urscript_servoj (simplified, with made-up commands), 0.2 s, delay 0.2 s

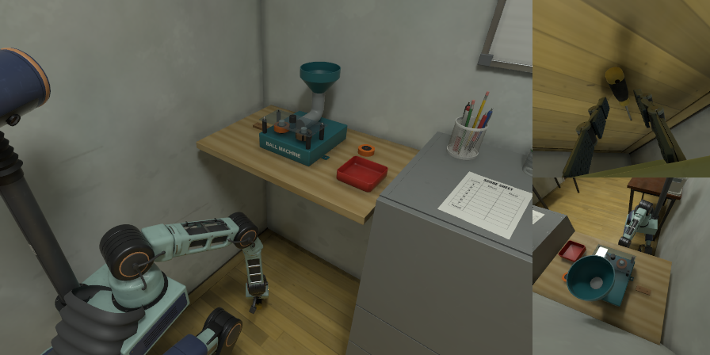R joints 22 106 4 70 -60 -22 4, 521 -56 66, 39 25 -88, -54 84 0, 49. Torso joints 13. Base. Camera -312 -621 1425, 71 42 -57, 50 -87 -2
servoj([0.3839, 1.8424, 0.0707, 1.2180, -1.0481, -0.3885, 0.0773])
rq_move(165)
set_torso([0.013])
set_base([0.000, 0.000, 0.0000])

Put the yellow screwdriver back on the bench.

servoj([0.3877, 1.9364, 0.1081, 1.0628, -1.2015, -0.3266, 0.2024])
